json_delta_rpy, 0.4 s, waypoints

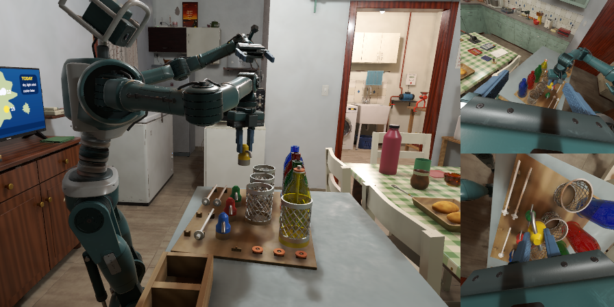R 440 -258 201, -1 0 -100, 99 13 0, 27. L 596 -9 500, -4 -93 -37, -100 4 0, 110. Base. Camera 37 -1167 421, 35 91 -23, 93 -36 2

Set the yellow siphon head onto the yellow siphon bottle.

{"right": {"position": {"x": -21.5, "y": -108.6, "z": 74.3}, "rotation": {"roll": 0.2, "pitch": 0.0, "yaw": 23.9}, "grip": 0.14}, "left": {"position": {"x": -0.1, "y": -0.2, "z": 0.1}, "rotation": {"roll": 0.1, "pitch": 0.0, "yaw": 0.0}}}
